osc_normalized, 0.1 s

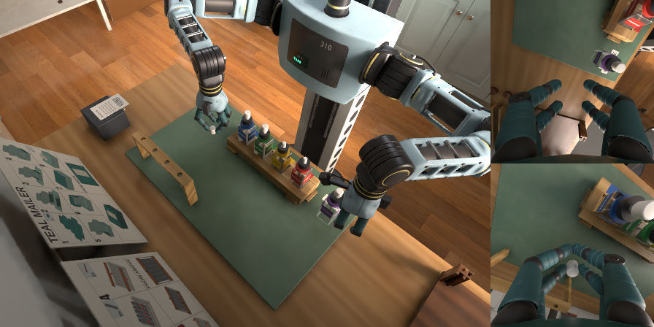R 434 -98 969, 1 0 -100, -50 86 -1, 0, tips 18 -6 129, 19 7 128, -19 15 131, -19 -15 131. L 432 364 1026, -1 0 -100, -94 -35 1, 30, tips 19 24 131, 19 -23 131, -19 -23 131, -19 23 131. Base. Camera 803 404 1659, -40 -40 -83, -71 70 1

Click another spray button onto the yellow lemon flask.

[-0.085, 0.140, 0.046, 0.000, 0.000, 0.000, 1.00, 0.000, 0.000, 0.000, 0.000, 0.000, 0.000, 0.000, 0.000, 0.000, 0.000, 0.000, 0.000, 0.000, 0.000, 0.000, 0.000, 0.000, 0.000, 0.45, 0.000, 0.000, 0.000, 0.000, 0.000, 0.000, 0.000, 0.000, 0.000, 0.000, 0.000, 0.000, 0.000, 0.000, 0.000]
